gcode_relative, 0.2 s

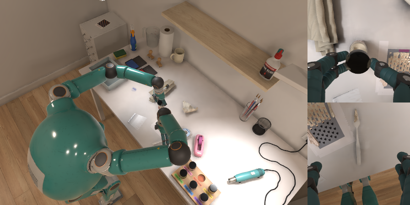R 441 -196 107, 0 0 -100, -34 -94 0, 126, tips 0 -75 145, 12 74 147, -12 74 147. L 600 -1 85, 15 1 -99, 0 -100 -1, 32, tips 0 25 145, 12 -24 146, -12 -24 146. Base. Camera 7 -601 1305, 38 42 -82, 77 -64 3

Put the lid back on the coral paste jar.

T2 G91 G1 X6.1 Y0.1 Z-11.8 A-0.1 B-2.1 C0.1 S17.4
